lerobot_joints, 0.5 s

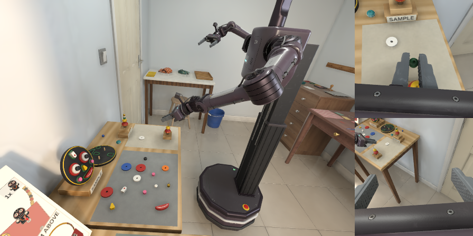R joints 94 127 -70 116 -59 52 -118, 354 -431 488, 63 61 -47, 70 -71 2, 110. L joints 61 56 -105 105 8 -42 -93, 567 178 123, 79 -13 -60, -16 -99 0, 13. Torso joints 829. Base. Camera 469 969 566, 3 -88 -47, -99 -8 9
{"right_j1.pos": 94.4, "right_j2.pos": 126.8, "right_j3.pos": -70.3, "right_j4.pos": 116.5, "right_j5.pos": -59.0, "right_j6.pos": 52.1, "right_j7.pos": -117.8, "right_grip.pos": 100, "left_j1.pos": 60.8, "left_j2.pos": 55.6, "left_j3.pos": -104.6, "left_j4.pos": 105.4, "left_j5.pos": 7.5, "left_j6.pos": -41.8, "left_j7.pos": -93.0, "left_grip.pos": 11, "t1.pos": 829.2, "forward.pos": 0.0, "left.pos": 0.0, "turn_left.pos": 0.0}

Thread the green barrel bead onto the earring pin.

{"right_j1.pos": 94.4, "right_j2.pos": 126.8, "right_j3.pos": -70.3, "right_j4.pos": 116.5, "right_j5.pos": -59.0, "right_j6.pos": 52.1, "right_j7.pos": -117.8, "right_grip.pos": 100, "left_j1.pos": 60.3, "left_j2.pos": 56.2, "left_j3.pos": -105.5, "left_j4.pos": 107.9, "left_j5.pos": 9.5, "left_j6.pos": -43.3, "left_j7.pos": -94.7, "left_grip.pos": 0, "t1.pos": 829.2, "forward.pos": -0.1, "left.pos": 0.2, "turn_left.pos": 0.0}
